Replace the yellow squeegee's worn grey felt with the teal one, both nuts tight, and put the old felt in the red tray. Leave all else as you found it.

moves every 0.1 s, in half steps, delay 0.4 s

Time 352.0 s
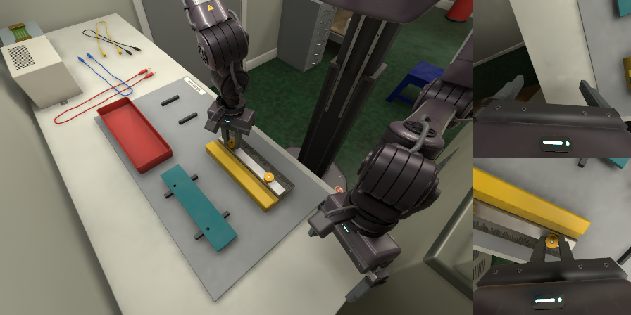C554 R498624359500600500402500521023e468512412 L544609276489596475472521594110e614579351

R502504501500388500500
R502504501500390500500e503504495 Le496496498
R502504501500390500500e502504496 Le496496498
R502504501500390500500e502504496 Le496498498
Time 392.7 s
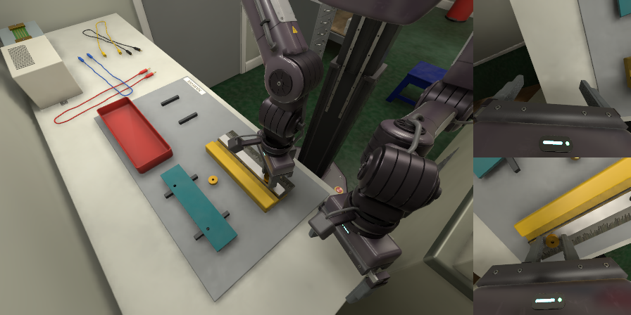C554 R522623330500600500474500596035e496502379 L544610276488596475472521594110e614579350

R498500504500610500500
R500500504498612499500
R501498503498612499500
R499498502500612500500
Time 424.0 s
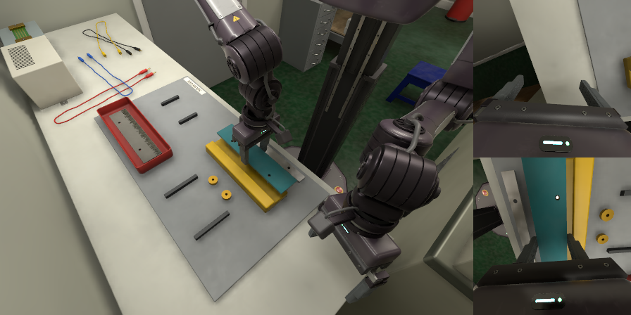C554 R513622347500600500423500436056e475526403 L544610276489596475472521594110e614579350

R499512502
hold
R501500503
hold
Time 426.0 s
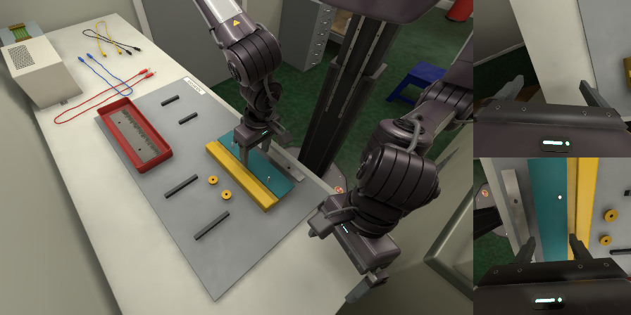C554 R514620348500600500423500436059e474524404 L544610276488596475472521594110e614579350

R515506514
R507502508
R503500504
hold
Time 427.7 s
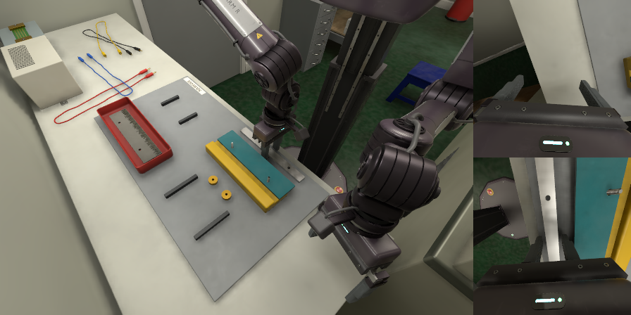C554 R526632358500600500423500436037e477529402 L544610276488596475472521594110e614579350

hold
hold
hold
hold
hold
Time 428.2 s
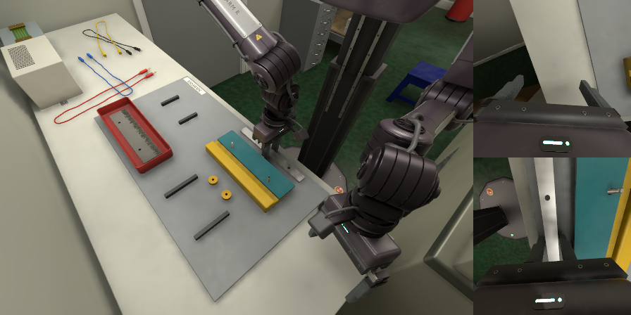C554 R526632358500600500423500436024e477529402 L544610276488596475472521594110e614579350

hold
R501492503
R501484503
R502474501
R500466500
R495452497e492472498
R485444490e489464499
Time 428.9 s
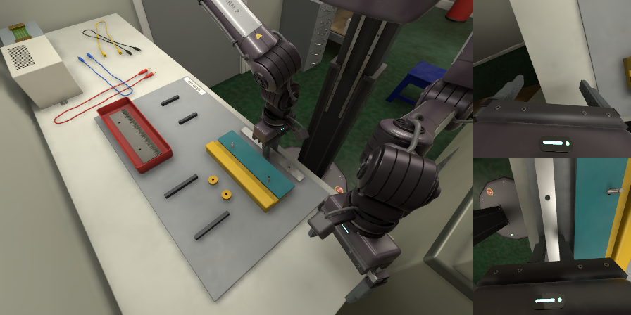C554 R525630358500600500423500436023e476528403 L544610276488596475472521594110e614579350

R465456472e491468500
R448474460
R455490465
R473502478
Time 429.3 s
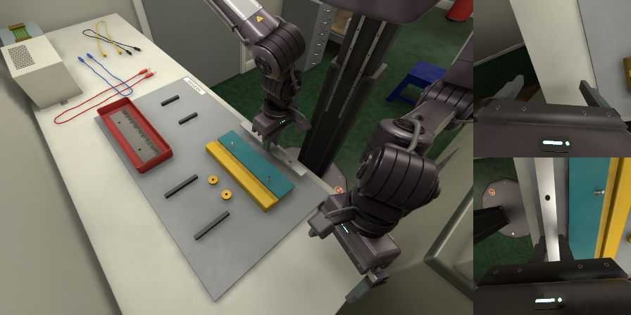C554 R524621356500600500423500436023e474523403 L544610276488596475472521594110e614579350

R487504490
R495500497
hold
hold
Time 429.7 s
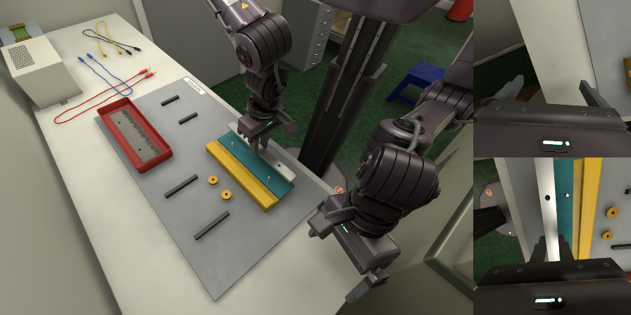C554 R515618349500600500423500436023e474520403 L544610276489596475472521594110e614579350

hold
R494500495
R485502489
R480504486
R482504487
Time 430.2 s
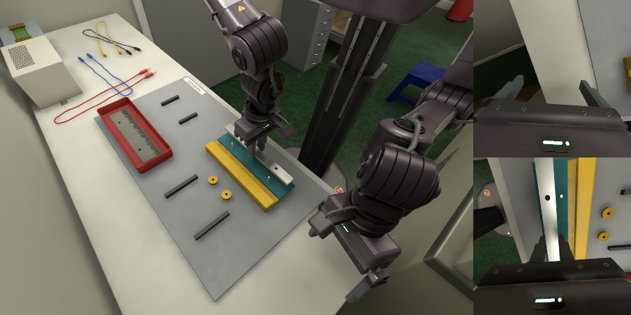C554 R514618348500600500423500436023e474520403 L544610276489596475472521594110e614579350

R488502492
R496502500
R501506503
R501512503
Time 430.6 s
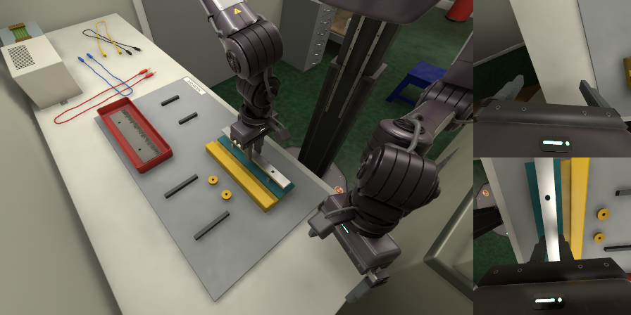C554 R510619345500600500423500436023e474520402 L544610276489596475472521594110e614579350

R501516503
R501520503
R501518503
R501514503
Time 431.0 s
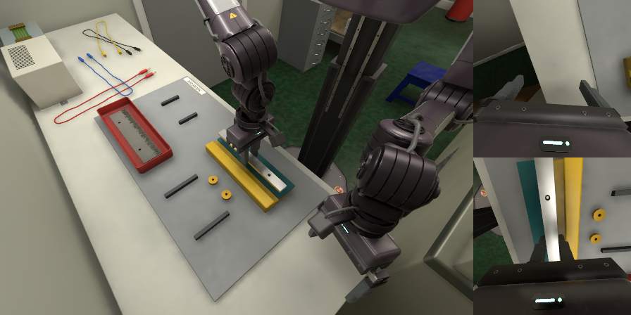C554 R509621344500600500423500436023e475521402 L544609276488596475472521594110e614579350

R502508501
hold
hold
hold
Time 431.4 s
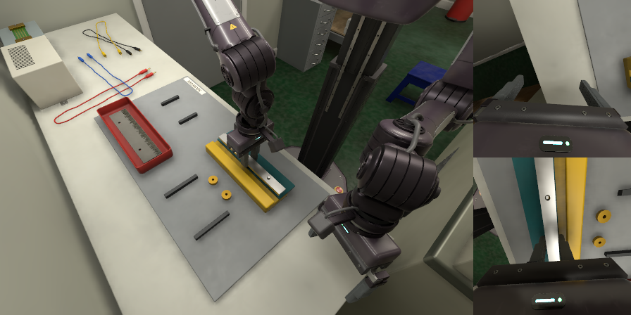C554 R509625345500600500423500436023e476523401 L544610276489596475472521594110e614579350

R501500503500500500511
hold
hold
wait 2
R502500501
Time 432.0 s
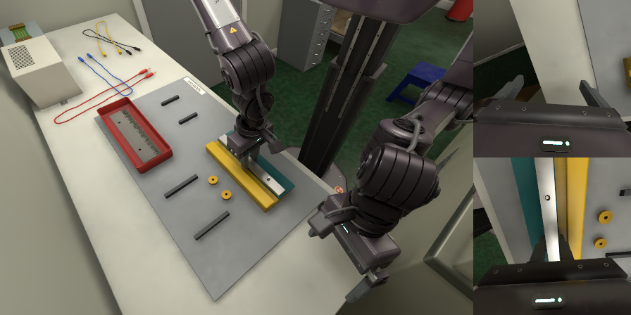C554 R509626344500600500423500436023e476523401 L544610276489596475472521594110e614579350

hold
hold
hold
R501486503
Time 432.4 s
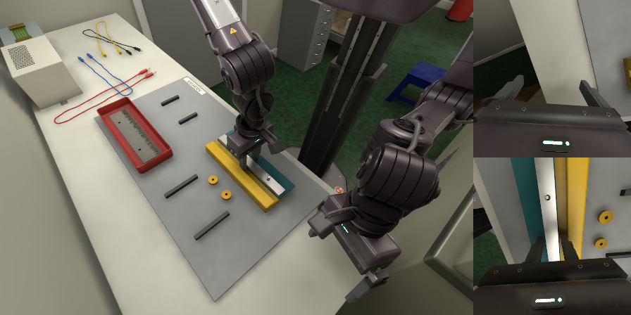C554 R509626344500600500423500436034e476524401 L544610276488596475472521594110e614579350

R499474502
R494470493
R488470483500496500500e503480488
R482474474500478500500e506474483
R476478466499456502500e511474477
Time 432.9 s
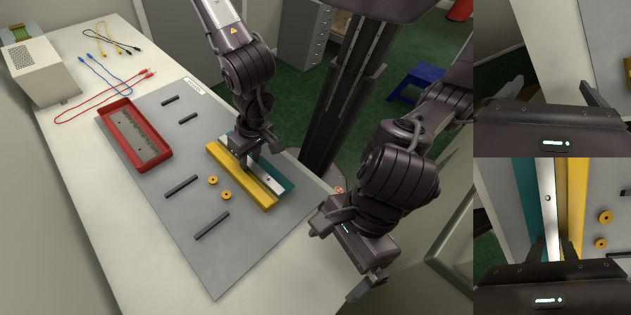C554 R510624344500600500423500436034e475522402 L544610276488596475472521594110e614579350

R470484457500430500500e519474469
R465490448500408500500e527472457
R464502450500400500500e532476460
R467508453500398500500e538482458
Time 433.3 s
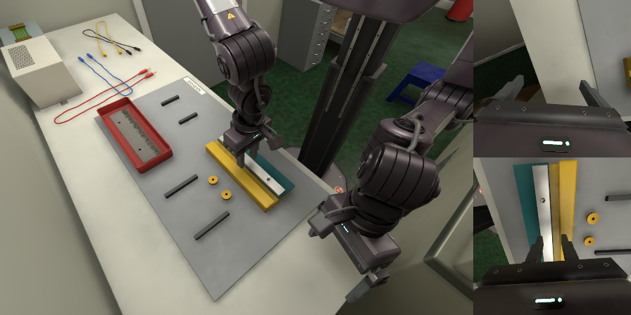C554 R506619340500600500431500427034e476517398 L544610276489596475472521594110e614579350

R471510462497398501500
R480514473497402501500
R488514483499422502500
R493514492499446502500
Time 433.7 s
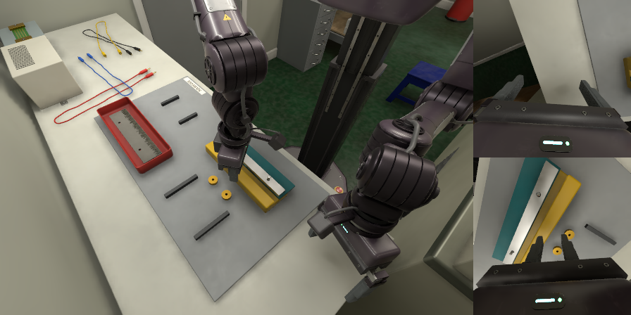C554 R499618328500600500493500400034e483512390 L544609276488596475472521594110e614579350

R496510498500470500500e511516492
R499504502500488500500e504516502
hold
hold
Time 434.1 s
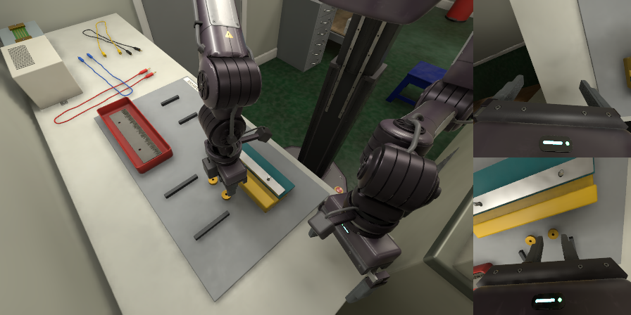C554 R495621322500600500556500417034e488510385 L544610276488596475472521594110e614579350

R501498503500500500500
hold
R501504503
R501520503
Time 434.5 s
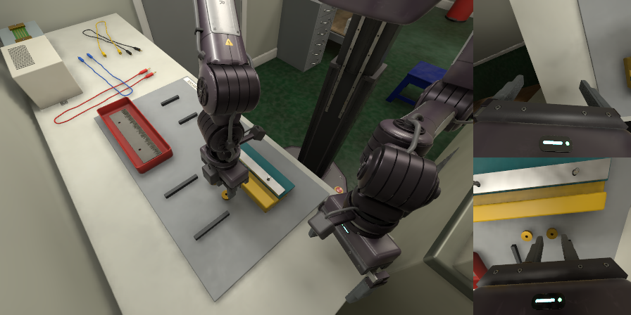C554 R494622322500600500563500423034e488512385 L544610276488596475472521594110e614579350

R501538503
R499540502
R499532502
R501516503
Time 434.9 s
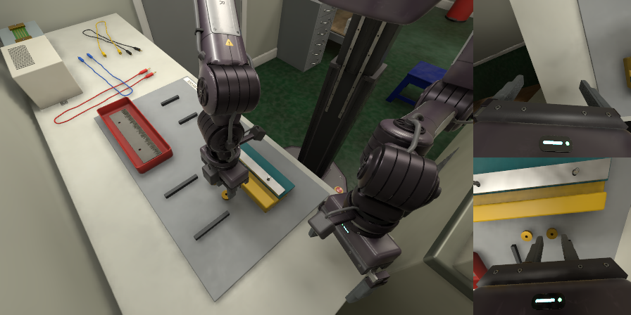C554 R494623322500600500563500423034e489514385 L544610276488596475472521594110e614579350

hold
R500498504
R500498504498500499466
hold
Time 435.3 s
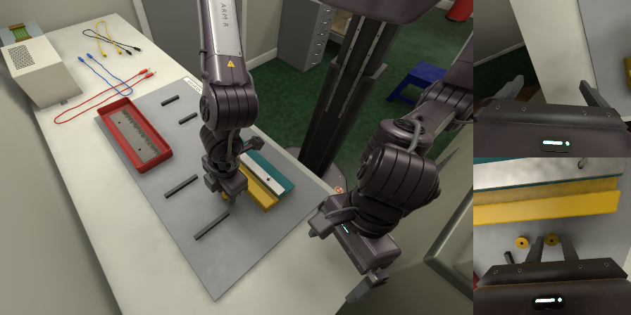C554 R494632322500600500563500423034e491519383 L544610276488596475472521594110e614579350

hold
hold
hold
hold
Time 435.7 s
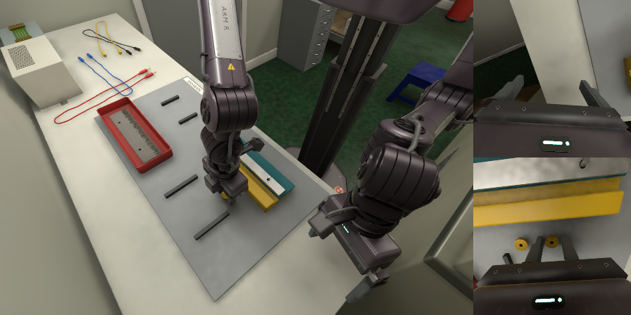C554 R494632322500600500563500423034e491519384 L544610276488596475472521594110e614579350

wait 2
R501486503500476500500
R501474503500450500500e497486501
R503468504500426500500e495484502
R506468505500406500500e496480500
